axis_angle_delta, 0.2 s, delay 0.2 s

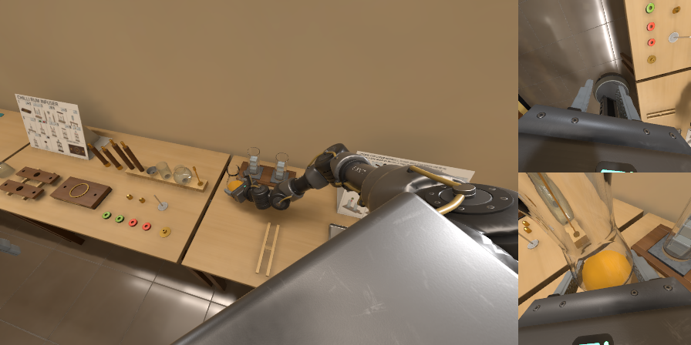R 629 -200 84, 84 22 -50, 26 -97 0, 79. L 505 394 383, 0 0 -100, 26 -96 0, 42. Base. Head -30 51. Camera 117 -38 835, 54 -31 -78, -50 -87 0

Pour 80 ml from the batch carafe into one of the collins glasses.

right position: 0.0 0.0 0.3; rotation: 0.22 -0.75 0.62 0.2; gripper: 6.9
left position: -0.1 0.0 0.0
base: 0.0 0.0 0.0
